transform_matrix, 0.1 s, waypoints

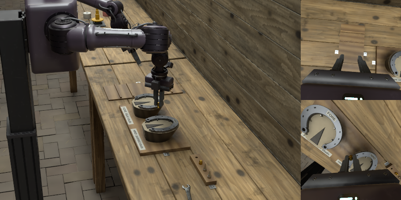R 458 -54 132, 0 0 -100, 77 -64 0, 12. L 459 348 169, 43 -1 -91, 0 -100 1, 44. Camera -24 -1727 1029, 23 86 -45, 97 -25 2
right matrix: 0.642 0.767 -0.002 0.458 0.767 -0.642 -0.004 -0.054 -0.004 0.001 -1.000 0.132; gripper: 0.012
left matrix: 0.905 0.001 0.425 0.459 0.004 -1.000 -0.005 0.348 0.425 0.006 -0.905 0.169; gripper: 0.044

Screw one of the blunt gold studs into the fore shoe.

right matrix: 0.361 0.932 -0.003 0.427 0.932 -0.361 -0.005 0.058 -0.005 -0.001 -1.000 0.132; gripper: 0.000
left matrix: 0.908 -0.012 0.419 0.459 -0.010 -1.000 -0.008 0.348 0.419 0.003 -0.908 0.170
